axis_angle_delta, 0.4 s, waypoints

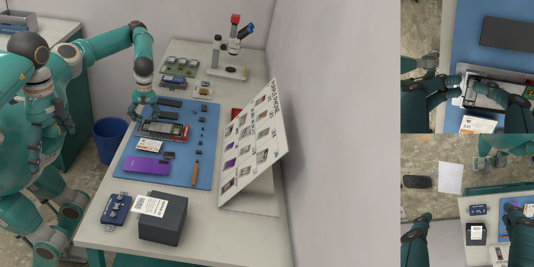R 308 -251 275, 0 0 -100, 0 100 0, 126, tips 0 -75 146, 12 74 147, -12 74 147. L 382 228 34, 0 0 -100, 99 17 0, 17, tips 0 17 130, 12 -17 131, -12 -16 131. Base. Camera 694 -777 782, -7 79 -60, 98 15 9

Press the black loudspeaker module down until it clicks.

left position: 0.0 0.1 -1.3; thumb: 0.0 0.0 0.0; index: 0.0 0.0 0.0; middle: 0.0 0.0 0.0
